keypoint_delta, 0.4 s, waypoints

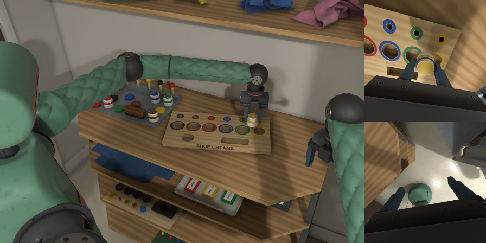R 357 694 645, 0 100 0, 55 0 -84, 110. L 253 884 1160, -1 100 0, 98 1 -18, 46. Camera 1773, -3 61 79, 100 5 0

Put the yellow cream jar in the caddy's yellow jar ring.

R500500500500500500500500500 L533517484496500501508501499
